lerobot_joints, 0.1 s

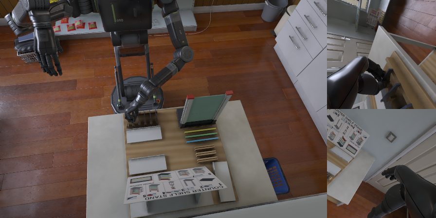R joints 101 52 -56 99 -104 105 -140, 472 -283 1316, 0 0 -100, 100 0 0, 96, tips 15 -12 123, 21 106 124, 4 106 125, -13 107 122, -28 104 102. L joints 50 17 -68 77 54 -41 -50, 546 -32 862, 53 0 -85, 0 100 0, 0, tips 15 -41 124, 24 -54 125, 6 -54 125, -10 -41 58, -21 -40 53. Torso joints 377. Base. Camera 1096 19 1981, -47 11 -88, 15 99 4
{"right_j1.pos": 101.5, "right_j2.pos": 52.0, "right_j3.pos": -56.3, "right_j4.pos": 98.6, "right_j5.pos": -104.0, "right_j6.pos": 104.5, "right_j7.pos": -139.9, "right_grip.pos": 100, "right_thumb_x.pos": 15.0, "right_thumb_y.pos": -12.0, "right_thumb_z.pos": 123.1, "right_index_x.pos": 21.1, "right_index_y.pos": 105.7, "right_index_z.pos": 124.2, "right_middle_x.pos": 4.0, "right_middle_y.pos": 106.3, "right_middle_z.pos": 125.3, "right_ring_x.pos": -12.5, "right_ring_y.pos": 106.7, "right_ring_z.pos": 121.6, "right_little_x.pos": -28.1, "right_little_y.pos": 104.4, "right_little_z.pos": 102.2, "left_j1.pos": 49.7, "left_j2.pos": 17.4, "left_j3.pos": -67.8, "left_j4.pos": 77.0, "left_j5.pos": 53.6, "left_j6.pos": -40.7, "left_j7.pos": -49.8, "left_grip.pos": 0, "left_thumb_x.pos": 14.9, "left_thumb_y.pos": -41.4, "left_thumb_z.pos": 124.4, "left_index_x.pos": 24.1, "left_index_y.pos": -54.0, "left_index_z.pos": 125.2, "left_middle_x.pos": 5.7, "left_middle_y.pos": -54.1, "left_middle_z.pos": 125.3, "left_ring_x.pos": -9.5, "left_ring_y.pos": -40.7, "left_ring_z.pos": 58.3, "left_little_x.pos": -21.2, "left_little_y.pos": -40.3, "left_little_z.pos": 52.9, "t1.pos": 377.5, "forward.pos": 0.0, "left.pos": 0.0, "turn_left.pos": 0.0}

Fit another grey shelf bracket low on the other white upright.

{"right_j1.pos": 101.5, "right_j2.pos": 52.0, "right_j3.pos": -56.3, "right_j4.pos": 98.6, "right_j5.pos": -104.0, "right_j6.pos": 104.5, "right_j7.pos": -139.9, "right_grip.pos": 100, "right_thumb_x.pos": 14.9, "right_thumb_y.pos": -12.0, "right_thumb_z.pos": 123.1, "right_index_x.pos": 21.1, "right_index_y.pos": 105.6, "right_index_z.pos": 124.3, "right_middle_x.pos": 3.9, "right_middle_y.pos": 106.3, "right_middle_z.pos": 125.3, "right_ring_x.pos": -12.6, "right_ring_y.pos": 106.7, "right_ring_z.pos": 121.6, "right_little_x.pos": -28.2, "right_little_y.pos": 104.3, "right_little_z.pos": 102.2, "left_j1.pos": 50.0, "left_j2.pos": 17.5, "left_j3.pos": -67.6, "left_j4.pos": 77.6, "left_j5.pos": 53.4, "left_j6.pos": -41.3, "left_j7.pos": -49.3, "left_grip.pos": 1, "left_thumb_x.pos": 17.0, "left_thumb_y.pos": -60.8, "left_thumb_z.pos": 116.2, "left_index_x.pos": 22.0, "left_index_y.pos": -44.6, "left_index_z.pos": 121.7, "left_middle_x.pos": 5.5, "left_middle_y.pos": -44.6, "left_middle_z.pos": 120.8, "left_ring_x.pos": -9.6, "left_ring_y.pos": -41.2, "left_ring_z.pos": 57.3, "left_little_x.pos": -21.0, "left_little_y.pos": -40.6, "left_little_z.pos": 52.4, "t1.pos": 377.5, "forward.pos": 0.0, "left.pos": 0.0, "turn_left.pos": 0.0}
